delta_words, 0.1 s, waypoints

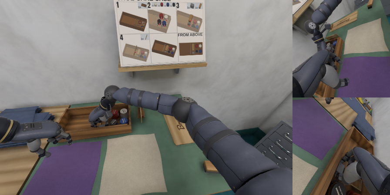R -239 481 380, 5 100 5, -98 6 -19, 16, tips 15 25 124, 15 67 125, 6 45 62, -10 43 56, -22 42 51. L -311 378 207, 0 100 0, -75 0 -66, 31, tips 15 -15 124, 15 -78 125, 6 -44 74, -9 -41 66, -21 -39 59. Base. Head -11 37. Camera 1322, 0 60 80, 100 0 0

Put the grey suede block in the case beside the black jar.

R left 1 open 3t500497500i500502500m500499501r500500499l501499501 L right 0 open 1t500500500i500501500m500500500l500500500 B500500500 E502499
